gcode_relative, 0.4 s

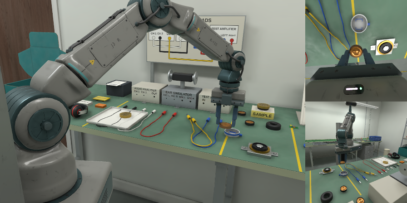R 471 -479 83, -1 0 -100, -34 -94 1, 44. Camera -397 -279 430, 95 8 -30, 8 -100 1

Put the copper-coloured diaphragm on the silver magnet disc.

G91 G1 X-45.3 Y-78.3 Z-8.8 A0.0 B0.0 C0.0 S41.9
